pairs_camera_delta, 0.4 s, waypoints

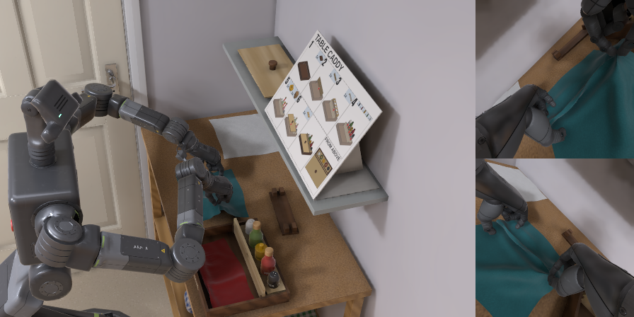R -66 141 2029, -4 75 67, 86 -31 40, 0, tips 16 39 123, 17 53 123, 7 45 63, -10 43 56, -22 42 51. L -96 64 2181, 2 79 62, -100 5 -2, 31, tips 14 -15 124, 15 -79 125, 6 -44 74, -10 -40 66, -22 -39 60. Base. Camera 1468, 2 -77 -64

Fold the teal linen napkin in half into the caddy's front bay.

R: position x=+0 y=+0 z=+0 grip=+1 thumb thumb_x=+0 thumb_y=+8 thumb_z=-3 index index_x=+1 index_y=-7 index_z=-3 middle middle_x=+0 middle_y=+0 middle_z=+0 ring ring_x=+0 ring_y=+0 ring_z=+0 little little_x=+1 little_y=-2 little_z=+2 | L: position x=+10 y=+0 z=+4 rotation rx=-0.2 ry=-0.4 rz=+0.5 grip=-10 thumb thumb_x=+1 thumb_y=-1 thumb_z=+1 index index_x=+0 index_y=+0 index_z=+0 middle middle_x=+0 middle_y=+0 middle_z=+0 ring ring_x=+0 ring_y=+0 ring_z=+0 little little_x=+0 little_y=+0 little_z=-1 | base forward=+0 left=+0 turn_left=+0.0
